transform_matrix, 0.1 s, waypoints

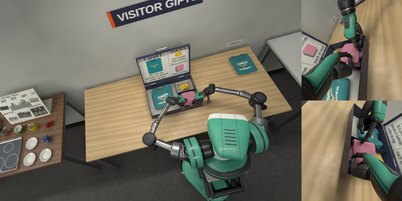R 515 -23 854, -7 -17 -98, 38 91 -18, 0, tips 33 78 94, 29 110 121, 6 40 64, -10 37 59, -22 37 55. L 514 153 897, -3 4 -100, -57 82 5, 0, tips 33 -78 94, 29 -109 121, 5 -40 63, -10 -37 59, -22 -37 54. Base. Camera -128 337 2270, 48 4 -87, -21 -97 -16
right matrix: -0.921 0.383 -0.074 0.515 0.390 0.905 -0.167 -0.023 0.003 -0.183 -0.983 0.854; gripper: 0.000; thumb: 0.033 0.078 0.094; index: 0.029 0.110 0.121; middle: 0.006 0.040 0.064; ring: -0.010 0.037 0.059; little: -0.022 0.037 0.055
left matrix: -0.820 -0.572 -0.031 0.514 -0.572 0.819 0.039 0.153 0.003 0.049 -0.999 0.897; gripper: 0.000; thumb: 0.033 -0.078 0.094; index: 0.029 -0.109 0.121; middle: 0.005 -0.040 0.063; ring: -0.010 -0.037 0.059; little: -0.022 -0.037 0.054
base: 0.000 0.000 0.000

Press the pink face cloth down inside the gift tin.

right matrix: -0.921 0.382 -0.079 0.514 0.390 0.904 -0.173 -0.023 0.005 -0.190 -0.982 0.853; index: 0.029 0.109 0.121; ring: -0.010 0.038 0.059; little: -0.022 0.038 0.055
left matrix: -0.813 -0.581 -0.031 0.514 -0.582 0.813 0.038 0.152 0.003 0.049 -0.999 0.890; thumb: 0.033 -0.078 0.095; middle: 0.005 -0.041 0.064; ring: -0.010 -0.038 0.058
base: 0.000 0.000 0.001
